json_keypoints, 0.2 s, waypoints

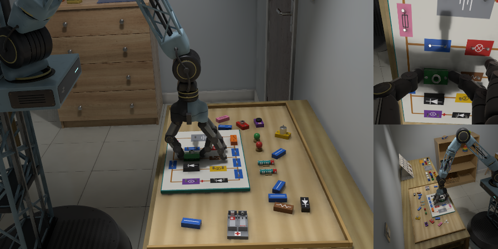R 580 -199 49, 0 -1 -100, 100 -4 0, 46, tips 0 -35 175, 30 101 174, 0 34 178, -30 98 176. Base. Camera 578 -1378 708, -1 90 -43, 100 -2 -6
{"arm": {"points": [580.7, -198.7, 169.1, 547.6, -198.1, 49.2, 613.3, -200.7, 49.1], "thumb": [0.0, -35.0, 175.4], "index": [30.3, 100.7, 174.2], "middle": [0.0, 34.1, 178.3], "ring": [-30.3, 97.6, 175.6]}, "base": [0.0, 0.0, 0.000]}

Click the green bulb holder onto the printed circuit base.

{"arm": {"points": [580.0, -199.6, 178.0, 547.2, -198.5, 57.8, 613.6, -201.2, 58.1], "thumb": [0.0, -37.0, 175.4], "index": [30.3, 101.3, 173.9], "middle": [0.0, 34.0, 177.9], "ring": [-30.3, 97.5, 175.6]}}
